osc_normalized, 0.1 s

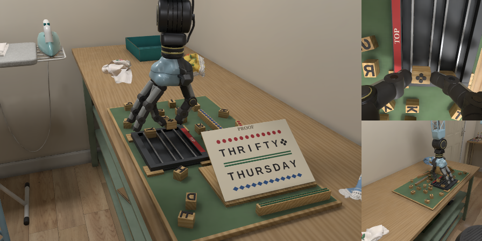R 426 282 77, -4 -2 -100, -93 -36 4, 26, tips 0 -27 176, 30 103 172, 0 22 178, -30 103 173. Camera 452 -630 484, 0 91 -41, 100 0 1

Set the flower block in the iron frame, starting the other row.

[0.000, 0.000, -0.033, 0.000, 0.000, 0.000, 0.86, 0.000, 0.000, 0.000, 0.000, 0.000, 0.000, 0.000, 0.000, 0.000, 0.000, 0.000, 0.000]
